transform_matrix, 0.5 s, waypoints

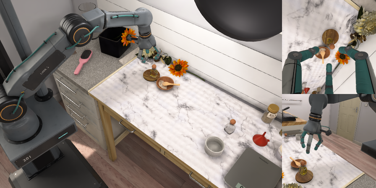R 137 693 174, 0 19 -98, 0 98 19, 59, tips 0 -38 147, 32 19 147, -32 19 147. Camera 872 -20 1002, -50 45 -74, 67 74 0
matrix: -1.000 0.002 0.000 0.137 0.002 0.982 0.191 0.693 0.000 0.191 -0.982 0.174; gripper: 0.059; thumb: 0.000 -0.038 0.147; index: 0.032 0.019 0.147; middle: -0.032 0.019 0.147

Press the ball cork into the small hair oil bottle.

matrix: -1.000 0.002 0.001 0.137 0.003 0.982 0.189 0.691 0.000 0.189 -0.982 0.176; gripper: 0.060; index: 0.033 0.019 0.147
